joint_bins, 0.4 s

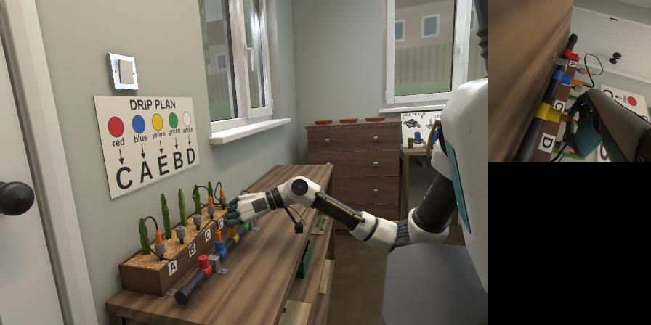R joints 22 23 113 52 -51 -93, 630 -248 81, 90 -12 -41, 17 98 9, 1, tips 16 35 106, 18 58 108, 6 45 62, -10 43 56, -22 42 51. Torso joints 187. Base. Camera 176 447 409, 48 -86 -18, -88 -47 -8

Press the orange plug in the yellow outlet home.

128 127 129 126 127 128 23 124 108 137 124 148 139 128 128 128 128 128 128 128 128 128 128 128 128 128
